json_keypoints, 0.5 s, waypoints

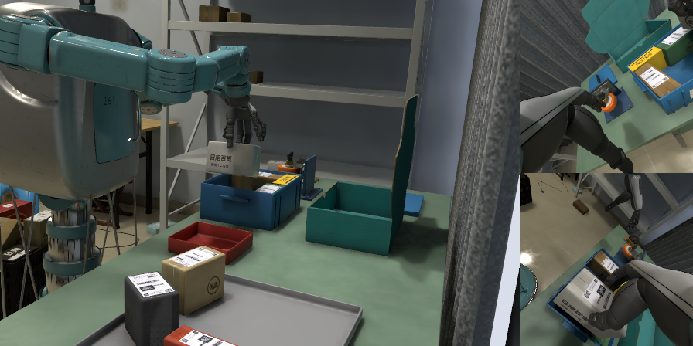R 413 106 999, -1 -27 -96, 17 95 -26, 52, tips 15 14 125, 21 81 125, 4 81 125. L 360 414 972, 0 0 -100, -100 0 0, 96, tips 15 12 123, 21 -106 124, 4 -106 125. Base. Camera 728 -1153 1229, -19 96 -23, 98 20 5
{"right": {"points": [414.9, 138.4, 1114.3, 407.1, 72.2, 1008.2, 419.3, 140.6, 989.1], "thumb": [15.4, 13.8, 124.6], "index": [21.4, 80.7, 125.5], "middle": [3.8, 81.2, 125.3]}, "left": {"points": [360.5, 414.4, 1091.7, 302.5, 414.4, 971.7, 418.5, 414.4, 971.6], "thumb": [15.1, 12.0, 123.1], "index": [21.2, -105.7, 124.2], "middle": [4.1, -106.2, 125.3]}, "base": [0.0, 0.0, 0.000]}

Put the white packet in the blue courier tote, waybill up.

{"right": {"points": [410.4, 138.9, 1087.3, 404.6, 79.2, 979.4, 414.5, 133.4, 964.1], "thumb": [17.4, 27.8, 122.6], "index": [21.1, 71.8, 124.6], "middle": [3.9, 76.3, 124.5]}, "left": {"points": [360.4, 414.5, 1091.7, 302.4, 414.5, 971.7, 418.4, 414.5, 971.7]}, "base": [0.0, -0.1, 0.000]}
